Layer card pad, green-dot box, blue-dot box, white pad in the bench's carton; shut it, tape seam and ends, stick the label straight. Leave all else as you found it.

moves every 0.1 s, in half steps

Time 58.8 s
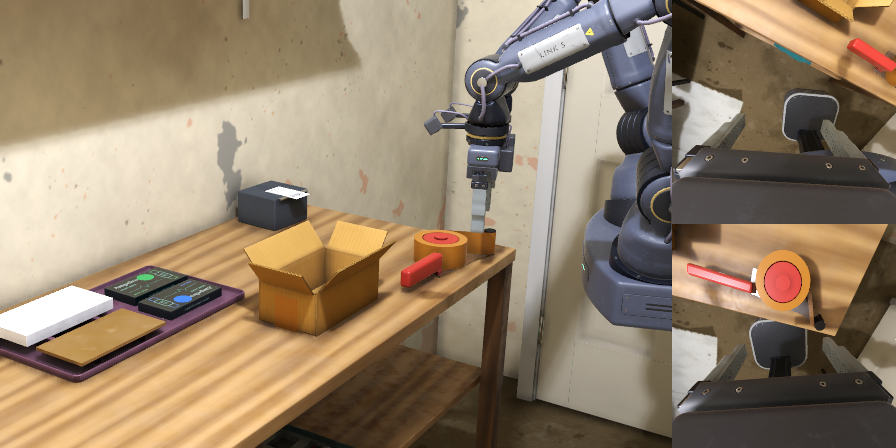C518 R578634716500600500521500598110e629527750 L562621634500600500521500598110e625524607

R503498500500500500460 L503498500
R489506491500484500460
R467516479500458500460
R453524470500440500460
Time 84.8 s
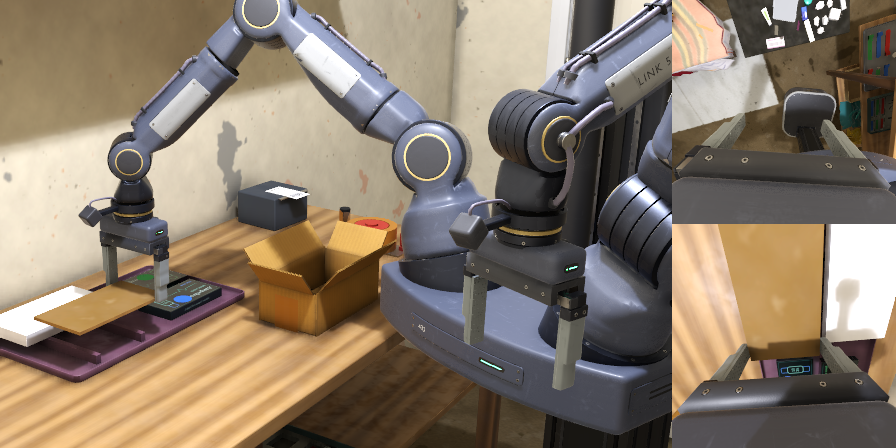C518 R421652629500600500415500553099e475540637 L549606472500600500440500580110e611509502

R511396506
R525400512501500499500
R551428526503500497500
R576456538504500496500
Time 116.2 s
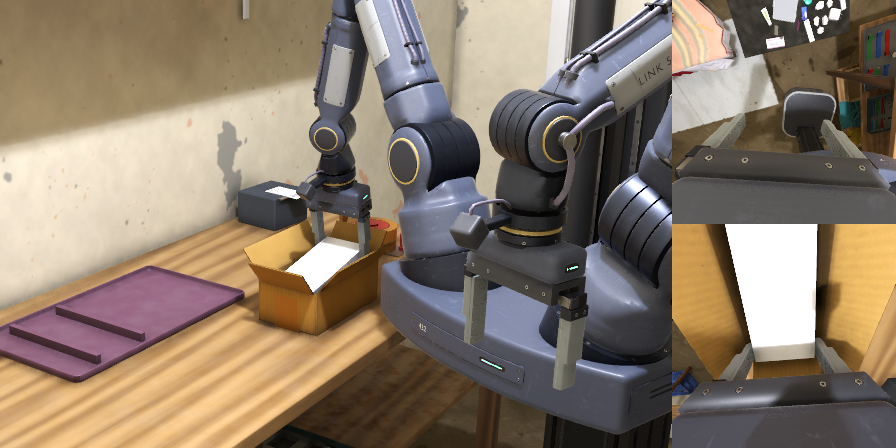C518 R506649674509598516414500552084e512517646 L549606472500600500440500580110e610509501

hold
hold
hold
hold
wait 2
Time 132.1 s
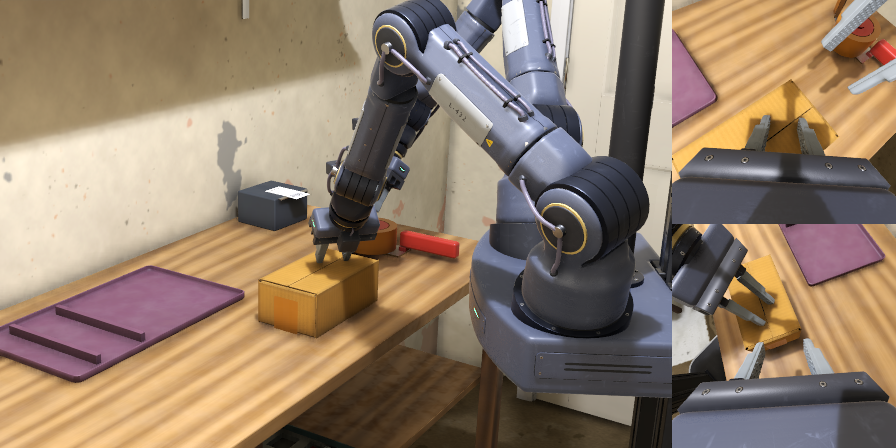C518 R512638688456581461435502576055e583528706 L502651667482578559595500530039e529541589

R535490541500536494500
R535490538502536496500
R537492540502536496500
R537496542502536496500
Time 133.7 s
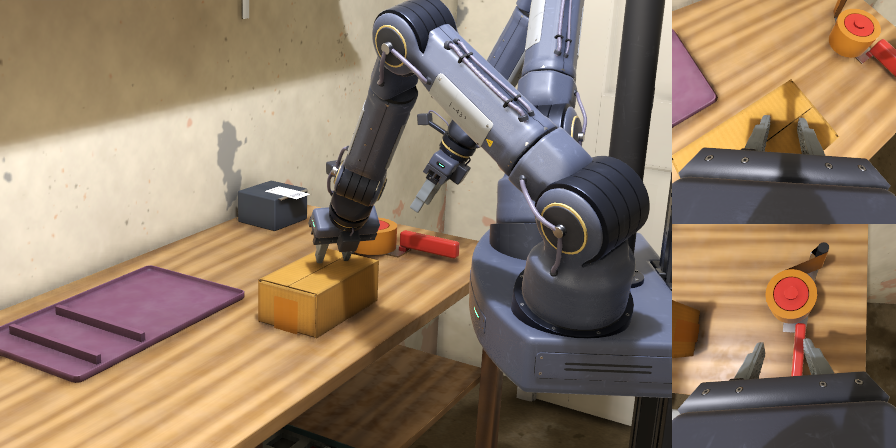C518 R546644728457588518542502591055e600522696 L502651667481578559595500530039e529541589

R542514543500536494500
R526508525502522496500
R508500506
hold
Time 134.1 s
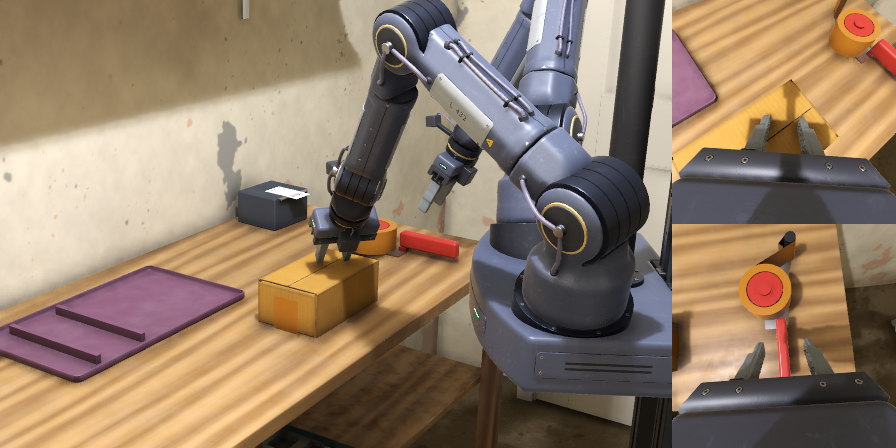C518 R551645733462589524554500584055e602523698 L502651667481578559595500530039e529541589

hold
hold
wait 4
R494516497504500507500
R489528502509500513500e620588550
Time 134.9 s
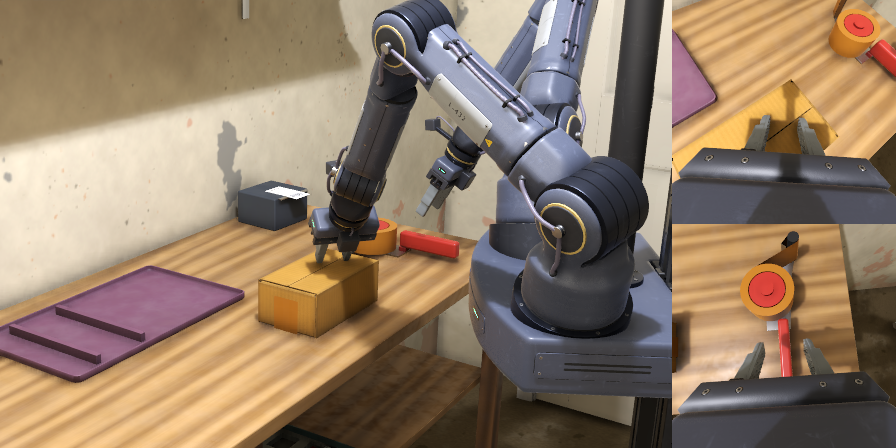C518 R550647732460588525553500585055e608527701 L502651667482578560595499530039e529541589

R488526511511502517500e602592542
R481528509512500519500e576594538
R476544509516500523500e582626541
R473552512516500526500e578648534
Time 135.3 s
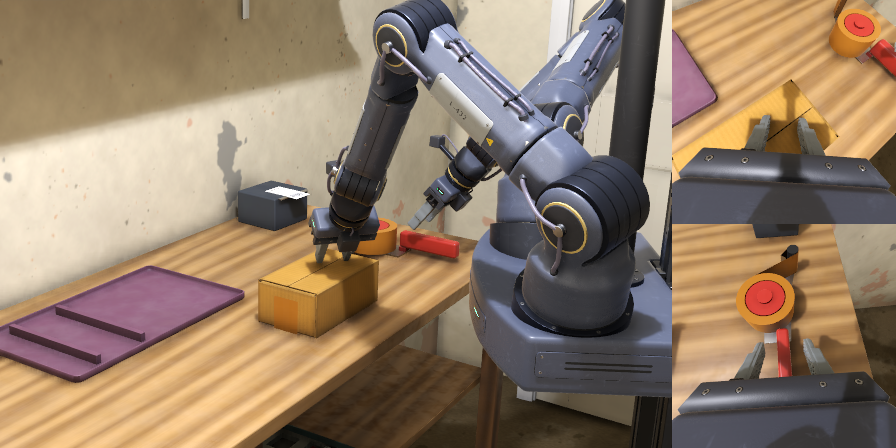C518 R545657735446577534554500584055e628550710 L502651667481578560595500530039e529541589

R476554509513500520500e556638525
R484548507509500513500
R487544504
R494538503503500503500
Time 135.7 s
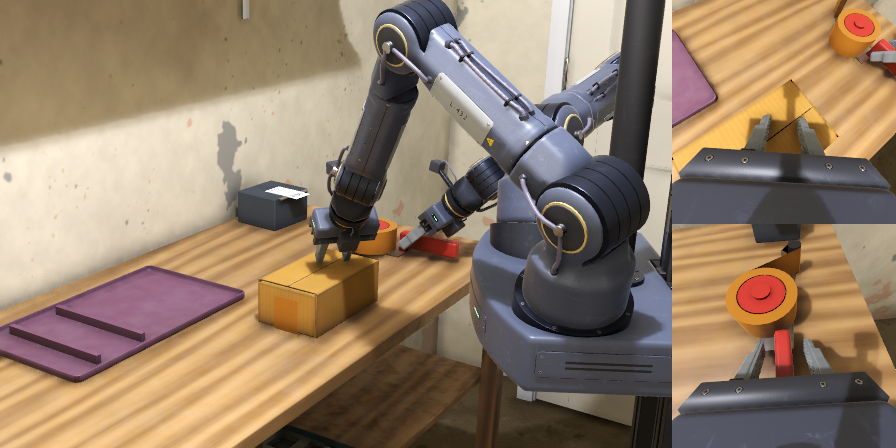C518 R542666737440570538554500584055e637574713 L502651667481578559595500530039e529541589

R497520500
R499504499
hold
R501498499500500500460
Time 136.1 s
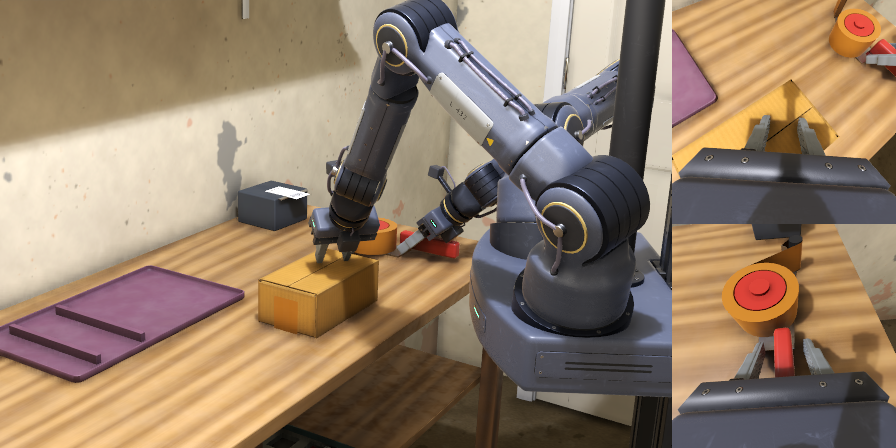C518 R541669737439569539554500584055e637578714 L502651667481578559595500530039e529541589

R501498499500500500460
R500498497500500500460
hold
hold
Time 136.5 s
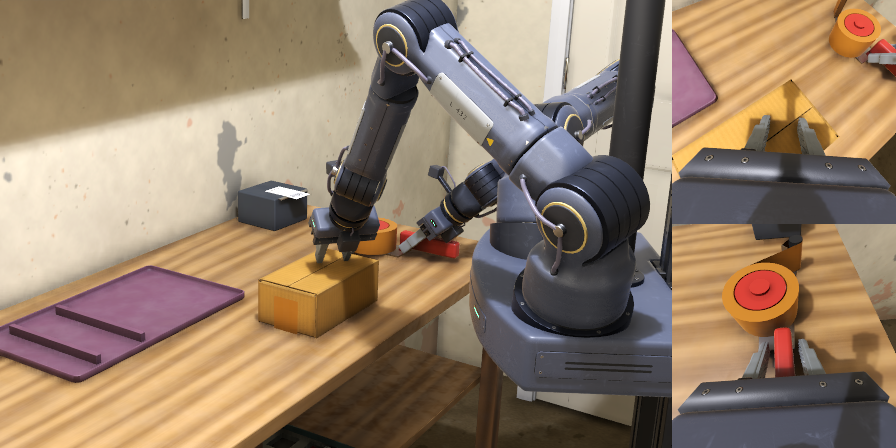C518 R541669737439569539554500584042e637578714 L502651667481578559595500530039e529541589

R501500499500500500460
R501500499500500500473
hold
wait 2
R499474501495500491500
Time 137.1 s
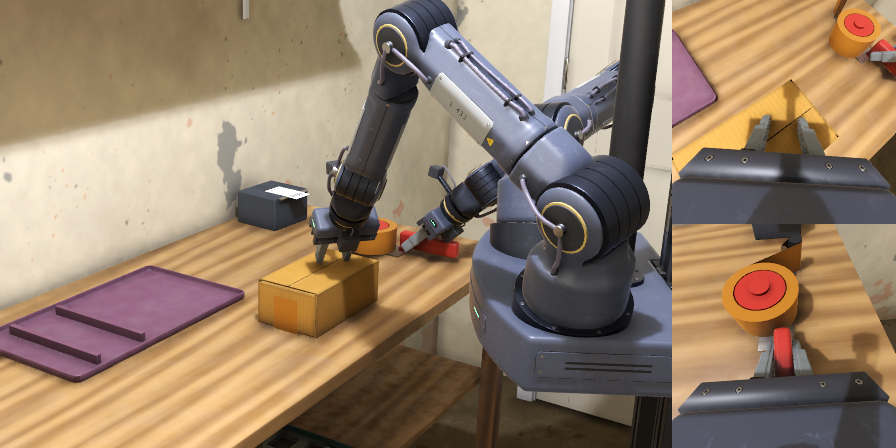C518 R541669737439569539554500584022e637578714 L502651667481578559595500530039e529541589

R497448503488500481500
R490434504485500475500e389336505
R486430502484500477500
R486436505486500483500
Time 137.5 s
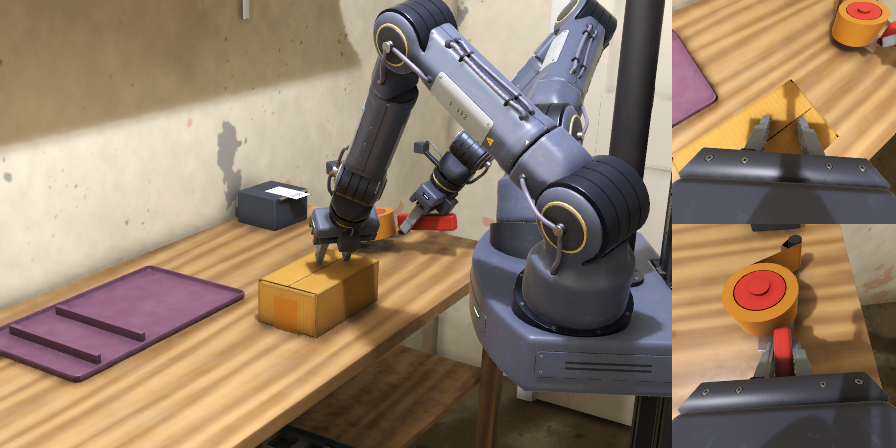C518 R540658738453583530554500584022e613545715 L502651667481578559595500530039e529541589

R488450505492500488500
R493466504495500491500
R493472501496500493500
R491470503496500493500
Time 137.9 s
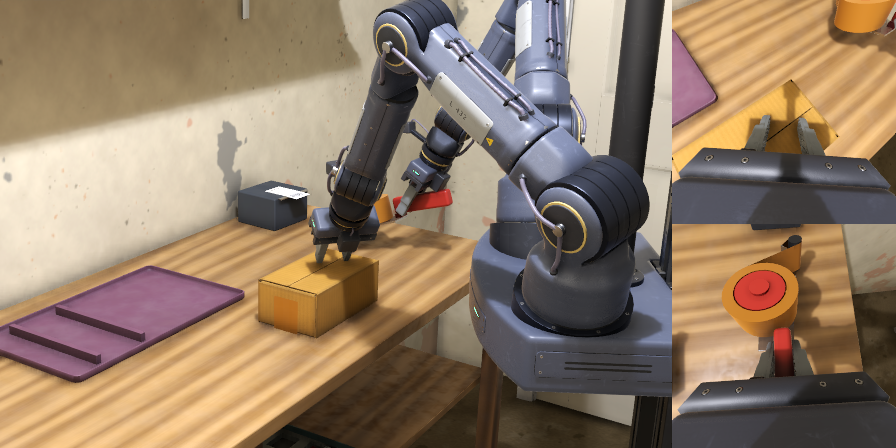C518 R538650739461589525554500584022e592528706 L502651667481578559595500530039e529541589

R493468504495500494500
R489462502495500494500
R489462500493500490500
R487460495493498490500e460478460
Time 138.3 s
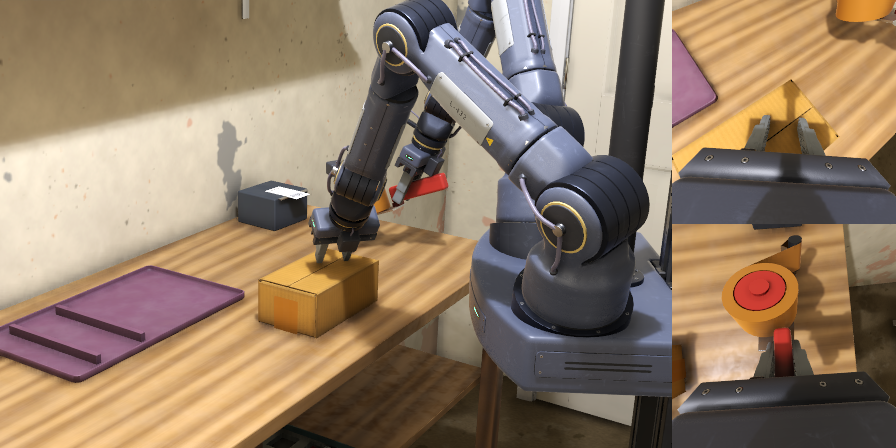C518 R536643739468593520554501584022e575520695 L502651667481578559595500530039e529541589

R488460492493500490500e483484470
R488460492492500488500e490486474
R475450474489498485500e494484470
R464438449485498481500e498480463
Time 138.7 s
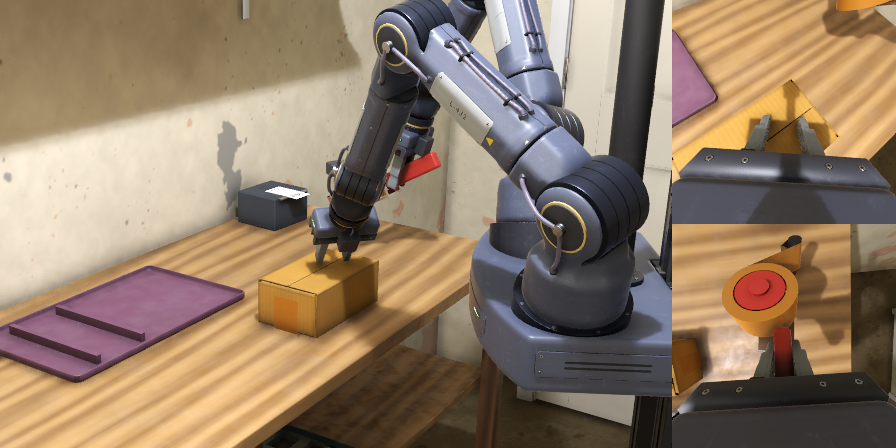C518 R532635737479597512553501585022e571516688 L502651667481578559595500530039e529541589

R457440431485498484500
R455446419485496487500
R453454415486494488500
R452456413486494488500
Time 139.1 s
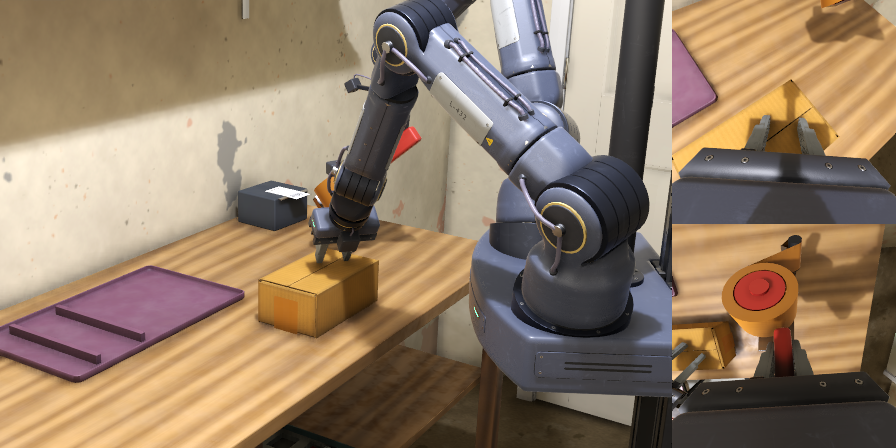C518 R524624723492600501551503586022e572513682 L502651667481578559595500530039e529541590

R454456412486496488500
R455456413485496490500
R452456411485494490500
R452458411486496488500
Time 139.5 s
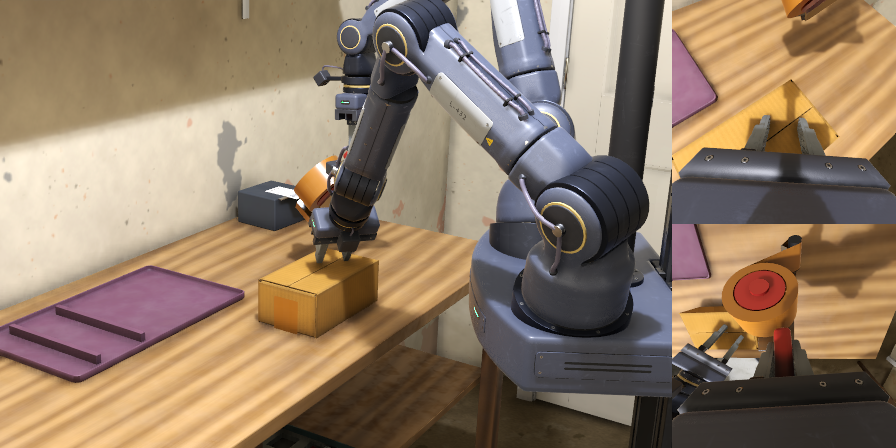C518 R512614702504599489548508587022e569512679 L502651667481578559595500530039e529541590

R454462409488496490500
R454464409488496490500
R454470412488498490500
R452474411490498490500
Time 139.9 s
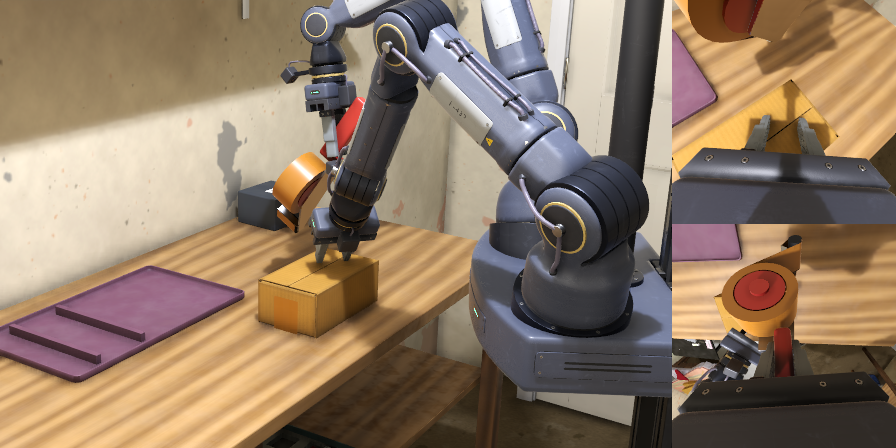C518 R502607682514597481547511588022e561514677 L502651667481578559595500530039e529541590

R451478406490498490500
R452482405490500490500
R452484405492500491500
R452486408492500491500
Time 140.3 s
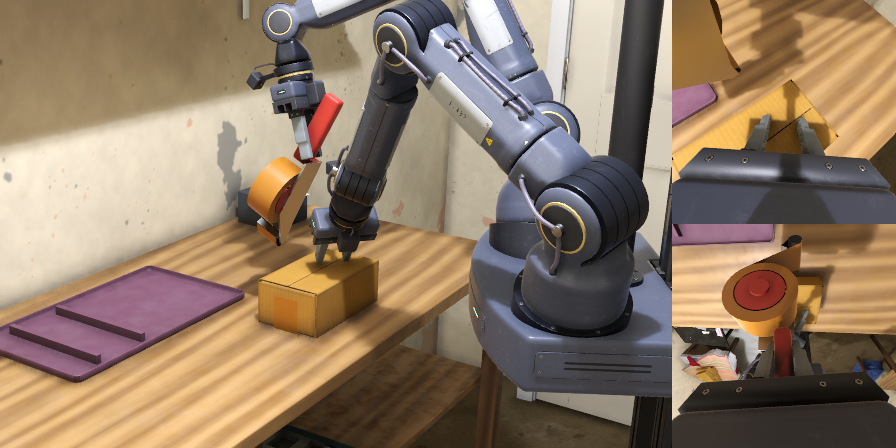C518 R491604662523594475547512587022e549517672 L502651667481578559595500530039e529541590

R452486408492500491500
R452486405492500491500
R455488405492500488500
R462494410491502487500
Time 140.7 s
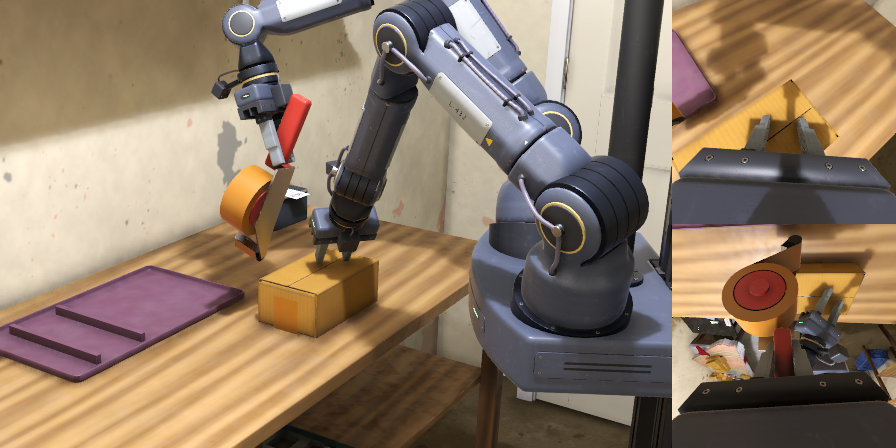C518 R480601642532590469548512587022e536524665 L502651667481578559595500530039e529541590

R477506417484500482500
R501518431480500478500
R519534453478500477500
R525546468481500477500
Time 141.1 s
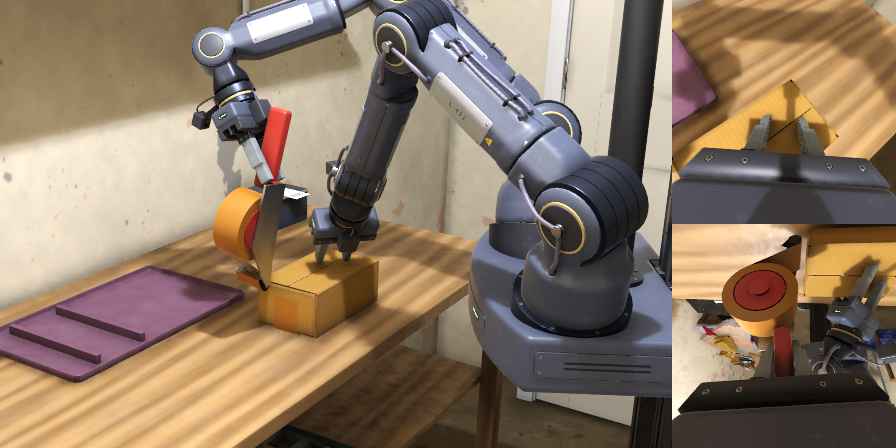C518 R478605628544580460550515585022e525533661 L502651667481578559595500530039e529541590

R523554484486500483500
R516554496492500491500
R508534500
R504510502
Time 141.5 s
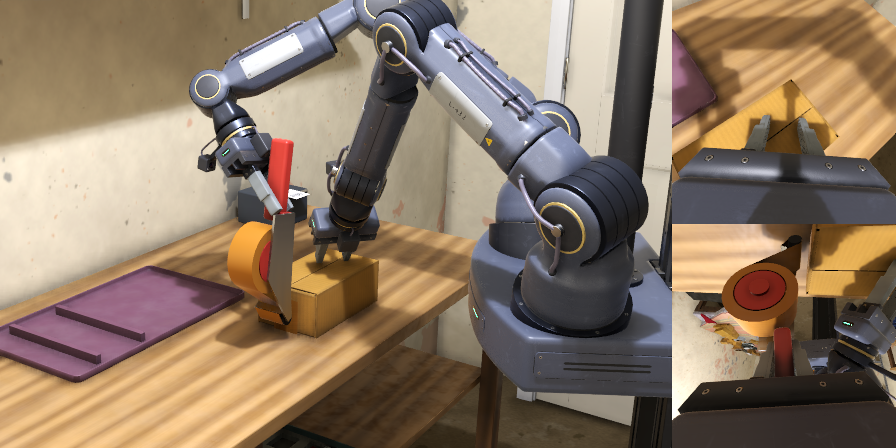C518 R482616625552571453552517584022e520539663 L502651667481578559595500530039e529541590

hold
R501496499
hold
R506500503
R510504510
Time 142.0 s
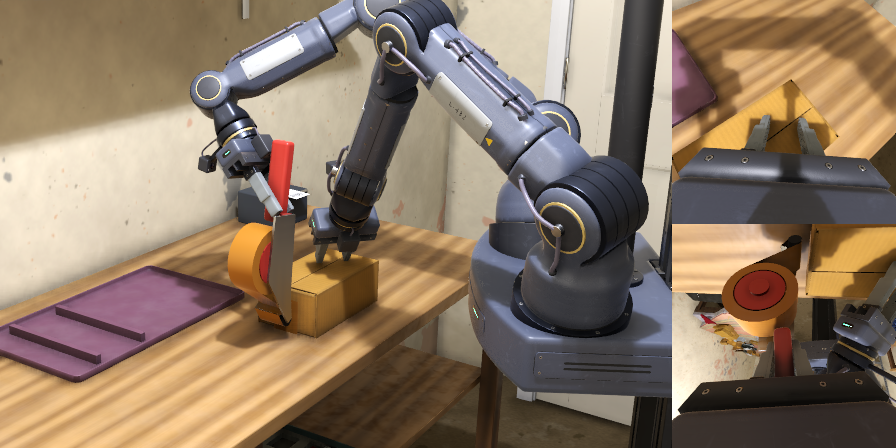C518 R482617625552571453552517584022e521539663 L502651667481578559595500530039e529541590

R512506516
R512504516
R512502516
R512500516
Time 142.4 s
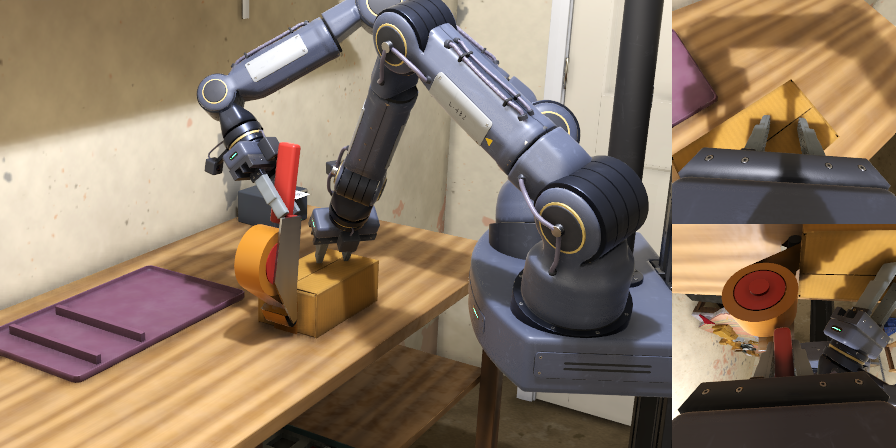C518 R484619629552571452552518584022e522538665 L502651667481578559595500530039e529541590

R509498513
hold
hold
R504484504
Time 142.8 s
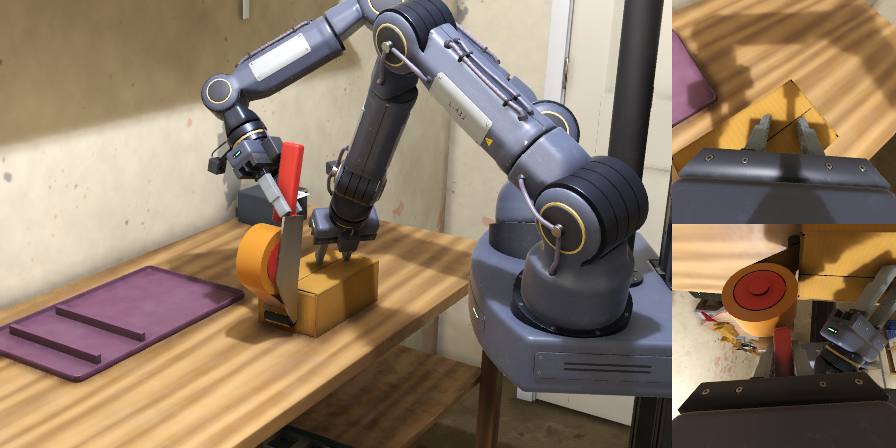C518 R485619630551571451551521583022e523537667 L502651667481578560595500530039e529541590

R504470504
R504464504
R506464503
R506464503
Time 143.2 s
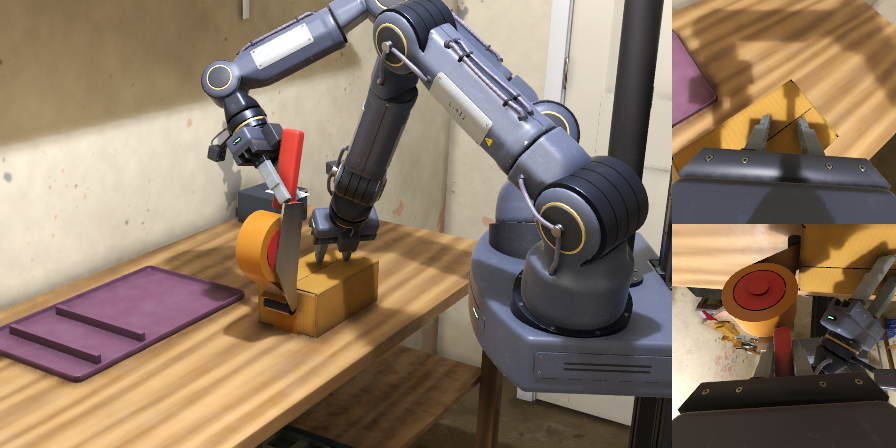C518 R485613630551571451552521583022e525535667 L502651667481578560595500530039e529541590

R506466503
R504468504
R505470506
R508476509504500496500
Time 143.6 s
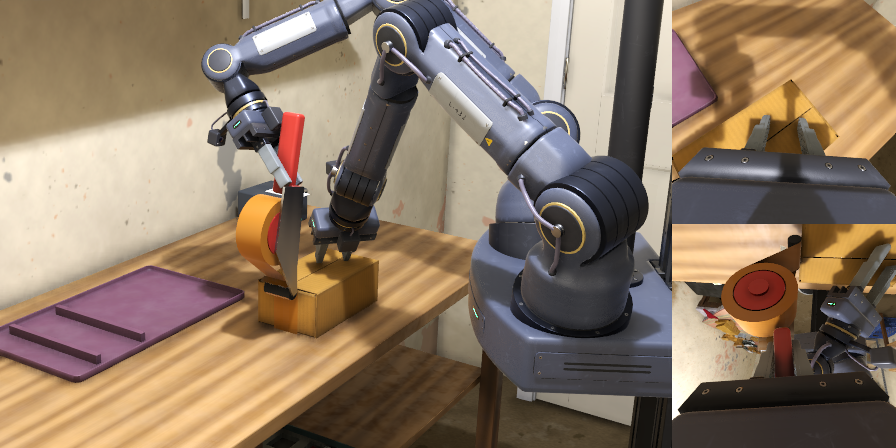C518 R485606631551571451552520583022e527532667 L502651667481578559595500530039e529541590

R511482512503500497500
R511490515500500500500
R513494520
R516498523500500500500
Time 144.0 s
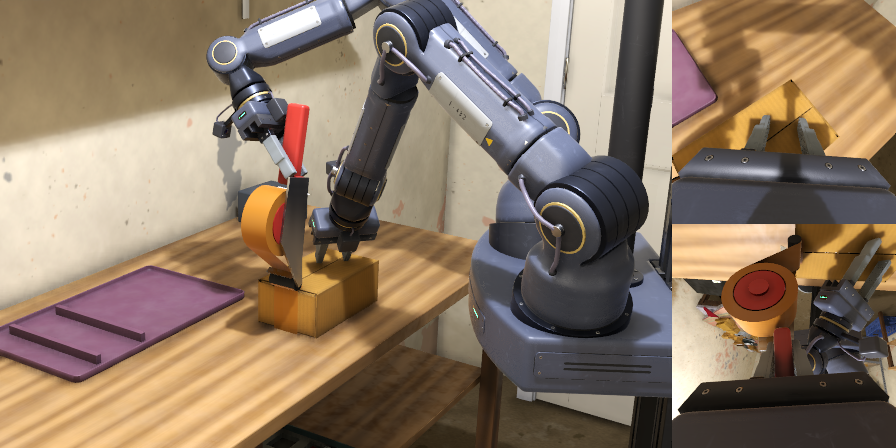C518 R487604634551570450552521583022e529531668 L502651667481578559595500530039e529541590

R518502522
R511502512
hold
hold
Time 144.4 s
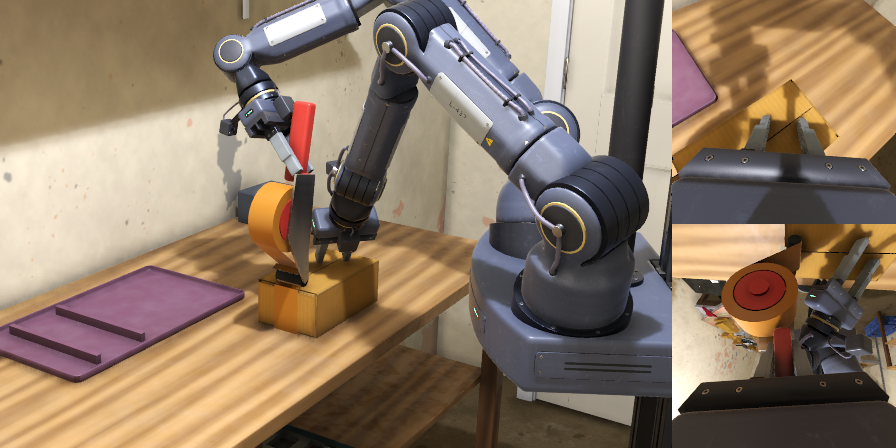C518 R489603637551570450552521583022e531530670 L502651667481578559595500530039e529541590

L506492489496488498500
L510478485496478498500
L515478484496472498500
L516492477494466497500
